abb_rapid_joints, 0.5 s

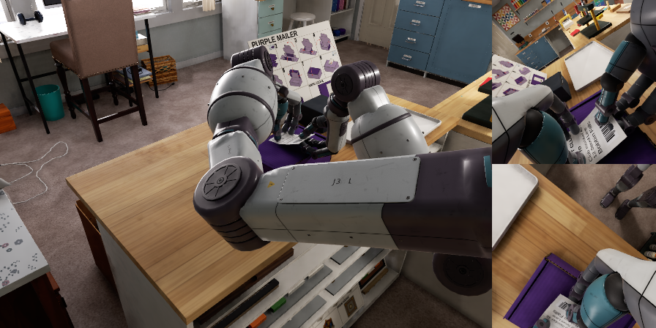R joints 31 -19 -4 118 -19 -112 172, 668 -95 106, 86 5 -51, -51 -2 -86, 0, tips 21 49 152, 29 64 153, 6 65 153. L joints 77 20 -62 79 82 -70 -38, 744 -88 101, 0 0 -100, -8 100 0, 30, tips 21 -32 153, 30 -83 155, 6 -83 154. Torso joints 531. Base. Camera 105 647 652, 61 -56 -57, -68 -74 0
T_ROB_R: MoveAbsJ [31.2,-18.8,-4.4,117.7,-19.3,-111.8,172.5], vmax, fine, tool0;
T_ROB_R: g_MoveTo 0.0;
T_ROB_R: Set_thumb [21.4,49.4,151.9];
T_ROB_R: Set_index [28.9,64.5,153.0];
T_ROB_R: Set_middle [5.7,64.9,152.7];
T_ROB_L: MoveAbsJ [77.0,19.7,-62.2,78.7,82.1,-70.2,-37.8], vmax, fine, tool0;
T_ROB_L: g_MoveTo 30.3;
T_ROB_L: Set_thumb [21.5,-32.4,153.4];
T_ROB_L: Set_index [29.8,-83.3,154.7];
T_ROB_L: Set_middle [6.0,-83.0,154.5];
Set_torso [531.2];
Set_base [0.0,0.0,0.0];

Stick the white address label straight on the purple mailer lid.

T_ROB_R: MoveAbsJ [31.4,-18.9,-4.3,117.4,-19.3,-111.7,172.5], vmax, fine, tool0;
T_ROB_R: g_MoveTo 0.1;
T_ROB_R: Set_thumb [23.5,68.3,144.7];
T_ROB_R: Set_index [28.8,52.5,147.8];
T_ROB_R: Set_middle [6.3,58.3,149.1];
T_ROB_L: MoveAbsJ [76.4,19.4,-62.3,77.9,81.8,-69.6,-38.6], vmax, fine, tool0;
T_ROB_L: g_MoveTo 30.2;
T_ROB_L: Set_thumb [21.6,-32.3,153.4];
T_ROB_L: Set_index [29.7,-82.7,154.8];
T_ROB_L: Set_middle [6.0,-83.1,154.5];
Set_base [-0.1,0.0,0.0];
